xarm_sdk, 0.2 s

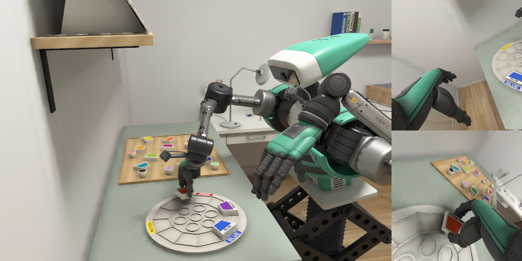R 498 18 54, 0 1 -100, 18 -98 -1, 40, tips 15 19 124, 23 74 126, 6 74 125, -10 43 56, -22 42 51. L 336 386 255, 0 0 -100, -96 -29 0, 96, tips 15 12 123, 21 -106 124, 4 -106 125, -13 -107 122, -28 -104 102. Base. Camera 585 939 570, -12 -94 -32, -99 14 -2
right.set_servo_cartesian([498.5, 18.1, 54.0, -179.6, -0.3, 10.3])
right.set_gripper_position(355)
right.move_thumb(15.2, 18.6, 124.4)
right.move_index(23.4, 73.7, 125.6)
right.move_middle(6.2, 73.8, 125.4)
right.move_ring(-10.1, 43.4, 55.7)
right.move_little(-21.8, 41.5, 51.4)
left.set_servo_cartesian([336.0, 386.5, 255.4, -179.9, -0.1, -73.2])
left.set_gripper_position(850)
left.move_thumb(15.1, 12.0, 123.1)
left.move_index(21.1, -105.7, 124.2)
left.move_middle(4.0, -106.2, 125.3)
left.move_ring(-12.5, -106.9, 121.5)
left.move_little(-28.1, -104.4, 102.2)
base.move(0.0, 0.0, 0.0)

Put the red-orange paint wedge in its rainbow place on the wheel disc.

right.set_servo_cartesian([498.1, 17.4, 39.6, -179.6, -0.2, 10.3])
right.set_gripper_position(227)
right.move_thumb(17.2, 47.5, 117.1)
right.move_index(21.9, 58.4, 122.3)
right.move_middle(5.5, 58.9, 120.7)
right.move_ring(-10.4, 42.9, 55.8)
right.move_little(-21.2, 40.6, 52.3)
left.set_servo_cartesian([336.1, 386.3, 255.4, -179.9, -0.1, -73.2])
